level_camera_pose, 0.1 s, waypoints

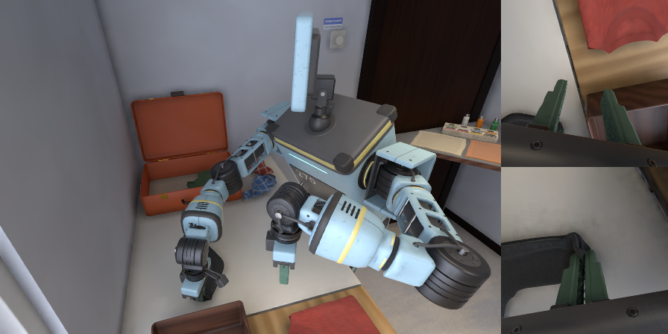R -177 758 541, -4 99 9, -21 8 -97, 4. L 65 572 473, 0 100 0, -19 0 -98, 40. Base. Camera 773, -2 50 86, 100 3 0
R456690385496599509479508403004 L516643368500600500481500402040 B500500500

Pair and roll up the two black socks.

R456690385496599509479508403000 L516643368500600500482500402040
